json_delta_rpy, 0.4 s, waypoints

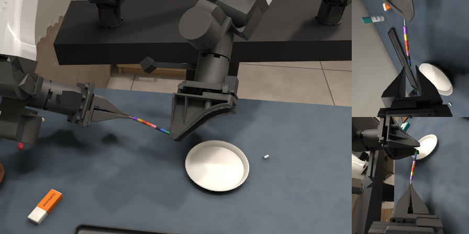R 442 -228 71, -15 86 -49, 66 -28 -70, 0. L 498 -137 78, 77 -21 -60, -52 33 -79, 26. Camera 913 -154 525, -72 3 -70, 3 100 1

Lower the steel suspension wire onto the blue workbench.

{"left": {"position": {"x": 0.1, "y": -0.1, "z": 0.1}, "rotation": {"roll": -0.1, "pitch": 0.0, "yaw": 0.1}, "grip": 0.06}}
